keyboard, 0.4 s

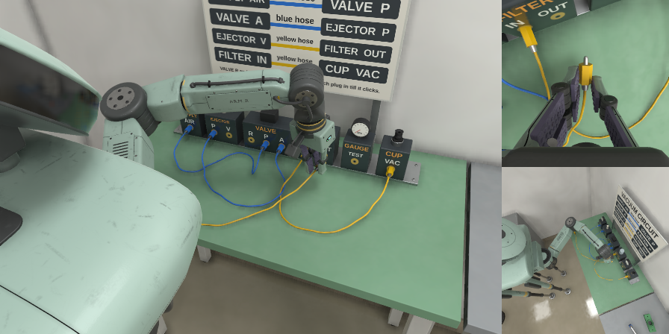R 122 616 723, 15 97 18, 74 1 -67, 14. Base. Camera 699, -4 65 76, 100 6 0

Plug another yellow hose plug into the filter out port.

> d9 f22 w35 k8 q13 j4 x14
